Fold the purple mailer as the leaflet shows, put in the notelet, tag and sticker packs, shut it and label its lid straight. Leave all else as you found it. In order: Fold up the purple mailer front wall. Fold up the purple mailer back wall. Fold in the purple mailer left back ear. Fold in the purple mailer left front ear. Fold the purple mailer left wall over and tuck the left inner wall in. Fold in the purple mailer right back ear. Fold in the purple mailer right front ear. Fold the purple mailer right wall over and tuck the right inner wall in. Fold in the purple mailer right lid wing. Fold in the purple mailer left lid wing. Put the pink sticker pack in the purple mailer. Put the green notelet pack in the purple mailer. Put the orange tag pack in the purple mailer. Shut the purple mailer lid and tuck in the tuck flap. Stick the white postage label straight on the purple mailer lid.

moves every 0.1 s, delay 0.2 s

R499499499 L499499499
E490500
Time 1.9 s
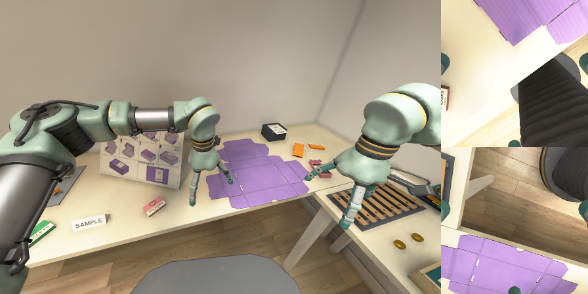C536 R580584310500600500400500492142t500418647i571541647m429541647e635553276 L489597333500600500600500508142t500582647i571459647m429459647e421535312 E495535

E466500
E432501
E400501
E379501
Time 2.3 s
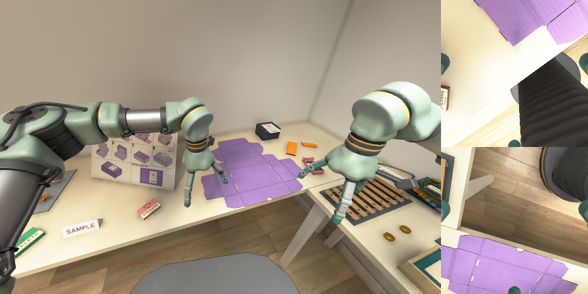C536 R570585318500600500402500481142t500418647i571541647m429541647e628554291 L477597331500600500598500519142t500582647i571459647m429459647e412535302 E489535

E376501
E391501
E422501
R500498498
